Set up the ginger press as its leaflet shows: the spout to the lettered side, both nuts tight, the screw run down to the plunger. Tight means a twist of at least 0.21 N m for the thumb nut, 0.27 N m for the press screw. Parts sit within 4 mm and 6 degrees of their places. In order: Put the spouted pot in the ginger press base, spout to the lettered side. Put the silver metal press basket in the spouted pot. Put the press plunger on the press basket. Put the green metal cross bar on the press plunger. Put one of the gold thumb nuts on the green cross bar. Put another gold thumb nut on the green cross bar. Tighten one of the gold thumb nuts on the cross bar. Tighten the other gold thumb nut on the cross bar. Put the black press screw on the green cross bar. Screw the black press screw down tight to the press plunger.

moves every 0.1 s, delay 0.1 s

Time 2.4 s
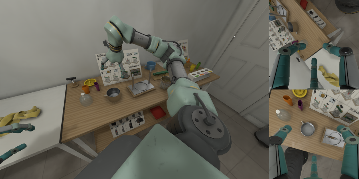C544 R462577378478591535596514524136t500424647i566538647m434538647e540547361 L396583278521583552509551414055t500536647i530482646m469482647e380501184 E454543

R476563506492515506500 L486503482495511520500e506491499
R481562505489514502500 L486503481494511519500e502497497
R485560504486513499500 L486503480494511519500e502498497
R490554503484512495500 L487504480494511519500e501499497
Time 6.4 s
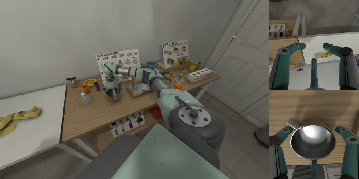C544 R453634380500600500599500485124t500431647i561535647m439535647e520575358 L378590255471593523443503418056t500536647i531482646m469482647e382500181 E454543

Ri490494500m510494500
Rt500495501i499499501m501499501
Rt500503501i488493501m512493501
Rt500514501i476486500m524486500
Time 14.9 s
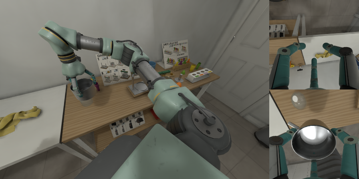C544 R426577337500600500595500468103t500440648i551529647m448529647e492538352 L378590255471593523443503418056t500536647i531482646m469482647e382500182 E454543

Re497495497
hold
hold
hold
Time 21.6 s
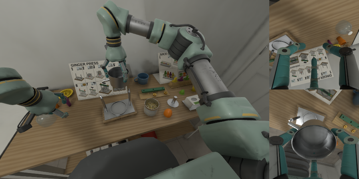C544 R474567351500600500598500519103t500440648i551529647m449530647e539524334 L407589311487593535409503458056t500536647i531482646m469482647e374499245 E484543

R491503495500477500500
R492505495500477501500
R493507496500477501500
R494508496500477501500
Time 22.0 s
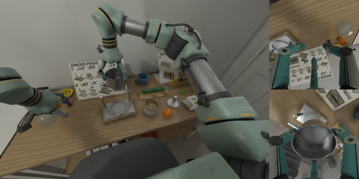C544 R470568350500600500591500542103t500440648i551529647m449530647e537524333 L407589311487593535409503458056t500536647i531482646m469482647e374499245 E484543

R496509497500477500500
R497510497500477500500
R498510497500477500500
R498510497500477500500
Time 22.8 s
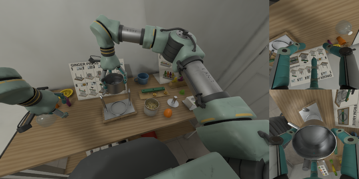C544 R467576348500600500555500583103t500440648i551529647m449530647e535527334 L407589311487593535409503458056t500536647i531482646m469482647e374499245 E484543

R500511498500477500500e498509502
R500511498500477500500e498509502
R500510499500477501500
R501511499500477501500
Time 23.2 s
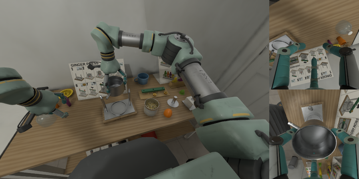C544 R466582348501600500527500596103t500440648i551529647m449530647e535530335 L407589311487593535409503458056t500536647i531482646m469482647e374499245 E484543

R501511499500477500500
R501511499500477500500
R501510498500477500500
R501511498500477500500
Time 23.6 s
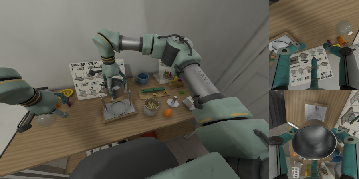C544 R466586348500600500499500600103t500440648i551529647m449530647e535531335 L407589311487593535409503458056t500536647i531482646m469482647e374500245 E484543

R501512499500478500500
R501516499500480500500
R501523499500484500500
R502538499500489500500
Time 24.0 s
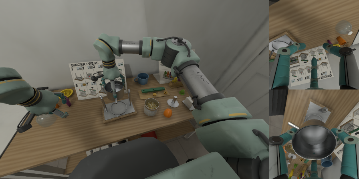C544 R466591348500600500473500596103t500440648i551529647m449530647e535534336 L407589311487593535409503458056t500536647i531482646m469482647e374499245 E484543

R502551499
R502558499
R502557499e498544504
R502545499i464484494m537485494e499537502
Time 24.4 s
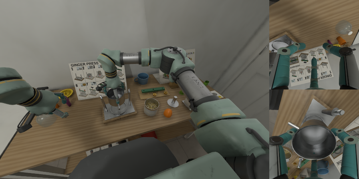C544 R466609348501600500467500594103t500440648i551529647m449530647e535546337 L407589311487593535409503458056t500536647i531482646m469482647e374499245 E484543

R501532498e499527501
R501517499e498513500
hold
R501500499
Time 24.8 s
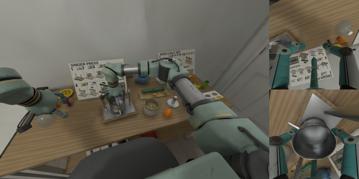C544 R466620348501600500467500594103t500440648i551529647m449530647e535553338 L407589311487593535409503458056t500536647i531482646m469482647e374499245 E484543

hold
hold
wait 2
R503498499
hold
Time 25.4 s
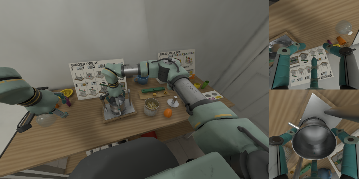C544 R466621348501600500467500594103t500440648i551529647m449530647e535553338 L407589311487593535409503458056t500536647i531482646m469482647e374499245 E484543

hold
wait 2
R501499499
R501501498
R501503498500500501500
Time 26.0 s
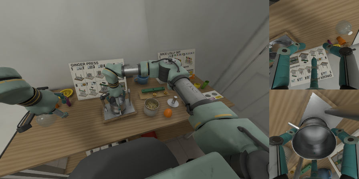C544 R466621348501600500467500594103t500440648i551529647m449530647e535553338 L407589311487593535409503458056t500536647i531482646m469482647e374499245 E484543

R501504498
R501505498
R501505498
R502505498500499500500
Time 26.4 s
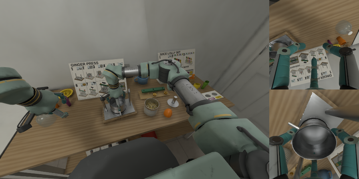C544 R466623348500600500467500594103t500440648i551529647m449530647e536555338 L407589311487593535409503458056t500536647i531482646m469482647e374499245 E484543

R502505499
R502505499i463485494m536483494
R501504499
hold
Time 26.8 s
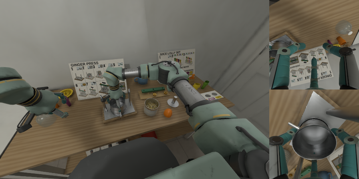C544 R466626348500600500466500594103t500440648i551529647m449530647e536556338 L407589311487593535409503458056t500536647i531482646m469482647e374499245 E484543

hold
hold
Rt500512501i479491499m521491499
R501498499t500501500i498499500m502499500
R501492499t500499500i501501500m499501500
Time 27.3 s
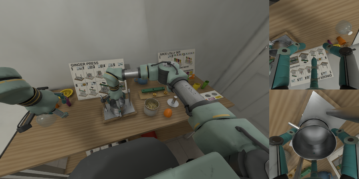C544 R466626348500600500466500594104t500440648i551530647m448530647e535556338 L407589311487593535409503458056t500536647i531482646m469482647e374499245 E484543

R502482500t500497500i502501500m498501500
R502466500500501500500t500496500i503501500m498501500
R503452500t500492499i506503500m494503500
R505442504500502500500t500492499i508504500m493504500
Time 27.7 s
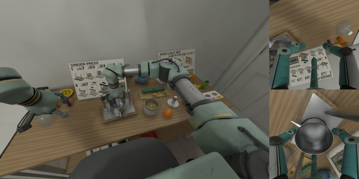C544 R466617348500600500467500594112t500435648i555532647m445532647e536550338 L407589311487593535409503458056t500536647i531482646m469482647e374499245 E484543

R509438509500503500500i506503500
R516440519500504500500e511466497
R524446526500504500500
R532456535499504500500
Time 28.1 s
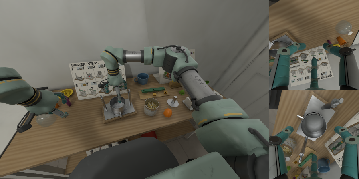C544 R471597353500600500471500596125t500429647i561535647m439535647e540538337 L407589311487593535409503458056t500536647i531482646m469482647e374500245 E484543

R538466540500504500500
R545478541500504500500
R551487538500505500500
R557497528500504500500
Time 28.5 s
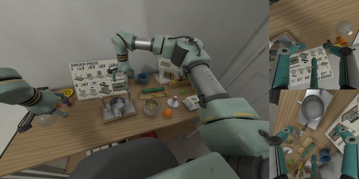C544 R484588367500600500475500597125t500429647i561535647m439535647e548532336 L407590311487593535409503458056t500536647i531482646m469482647e374500245 E484543

R560505515500504500500
R561511496500504500500
R558515481500504500500
R553519467500504500500
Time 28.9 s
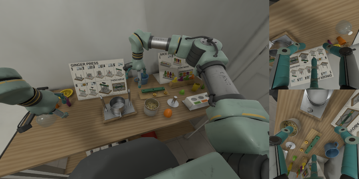C544 R505591369499600500480500598125t500429647i561535647m439535647e567533334 L407589311487593535409503458056t500536647i531482646m469482647e374500245 E484543

R548522460500504500500e554518487
R542526456500504500500e551522485
R537530456500504499500e544524485
R530537461500504500500
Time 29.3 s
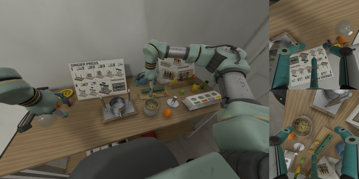C544 R520600355499600500485500599125t500429647i561535647m439535647e586540329 L407589311487593535409503458056t500536647i531482646m469482647e373500245 E484543

R523540469499504500500
R514537481499503500500
R507528490
R502516496
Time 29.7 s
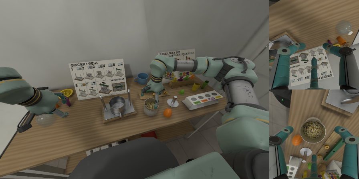C544 R526613347499600500488500599125t500429647i561535647m439535647e593548326 L407589311487593535409503458056t500536647i531482646m469482647e373499245 E484543

R500507498
hold
hold
hold
hold
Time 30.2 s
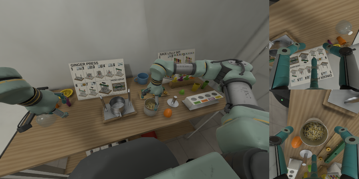C544 R526615347500600500488500599125t500429647i561535647m439535647e593549326 L407589311487593535409503458056t500536647i531482646m469482647e374499245 E484543

hold
R499499499
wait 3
R499503499t500503500i498499500m502499500
R499509499t500506501i496498501m505497501
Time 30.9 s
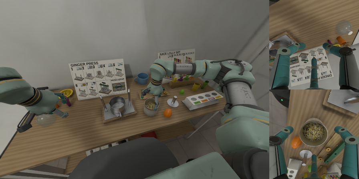C544 R526615347500600500488500599125t500429647i561535647m439535647e593549326 L407589311487593535409503458056t500536647i531482646m469482647e374499245 E484543

R499516499t500503500i499500500m502499500
R500521499500500499500t500505501i495497501m506497501
R500520499t500510501i487492501m513493501
R500517498t500499500i500500499m501500500
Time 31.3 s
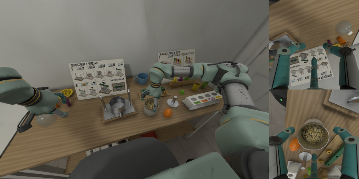C544 R525622347500600500488500599110t500436648i555532648m446531648e592552327 L407589311487593535409503458056t500536647i531482646m469482647e374499245 E484543

R500510498t500496499i504502499m495503499
Ri508505498
hold
Rm498501499
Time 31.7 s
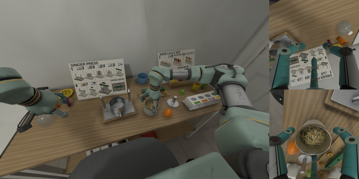C544 R525625347500600500488500599119t500432647i559534647m441534647e591554327 L407589311487593535409503458056t500536647i531482646m469482647e374499245 E484543

hold
Rt500508500i496498500m503498500
Rt500514500i489494500m510494500
Rt500512500m510494500
Ri490494500m510494500
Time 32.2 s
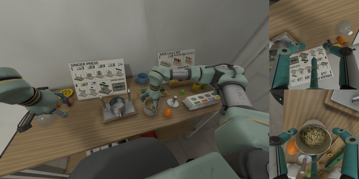C544 R525625347500600500488500599105t500442647i553531647m447531647e591554327 L407589311487593535409503458056t500536647i531482646m469482647e374499245 E484543

Rt500495500i498499500m501499500
Rt500504500i488493500m512493500
Rt500516499i476486497m525486497
Rt500525498i467481493m534481493
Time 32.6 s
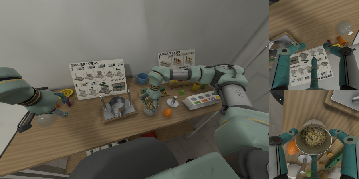C544 R525625347500600500488500599094t500443647i546526647m452527647e591554327 L407589311487593535409503458056t500536647i531482646m469482647e374499245 E484543

hold
hold
R500497498t500521498i470483493m531483493
R500490498t500520498i471484493m530484494
R499480497i471485494m529485494
